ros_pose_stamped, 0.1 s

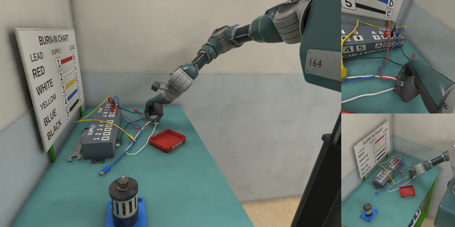R 455 -369 843, 15 11 -98, 57 -82 0, 0, tips 18 40 106, 19 53 108, 6 45 63, -10 43 56, -22 42 51. Base. Camera 516 367 1194, -17 -91 -39, -98 17 4
pose: {position: {x: 0.4551, y: -0.3687, z: 0.8427}, orientation: {x: -0.951, y: -0.296, z: -0.088, w: 0.030}}
gripper: {position: 0.0000}
thumb: {thumb_x: 0.0179, thumb_y: 0.0396, thumb_z: 0.1063}
index: {index_x: 0.0190, index_y: 0.0526, index_z: 0.1083}
middle: {middle_x: 0.0064, middle_y: 0.0452, middle_z: 0.0629}
ring: {ring_x: -0.0098, ring_y: 0.0435, ring_z: 0.0555}
little: {little_x: -0.0219, little_y: 0.0418, little_z: 0.0508}
base: {forward: 0.0000, left: 0.0000, turn_left: 0.000}

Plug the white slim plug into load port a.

pose: {position: {x: 0.4329, y: -0.3662, z: 0.8391}, orientation: {x: -0.972, y: -0.216, z: -0.085, w: 0.022}}
thumb: {thumb_x: 0.0189, thumb_y: 0.0481, thumb_z: 0.1013}
index: {index_x: 0.0207, index_y: 0.0435, index_z: 0.1027}
middle: {middle_x: 0.0064, middle_y: 0.0453, middle_z: 0.0629}
ring: {ring_x: -0.0097, ring_y: 0.0430, ring_z: 0.0558}
little: {little_x: -0.0215, little_y: 0.0418, little_z: 0.0509}
base: {forward: 0.0001, left: 0.0000, turn_left: 0.000}
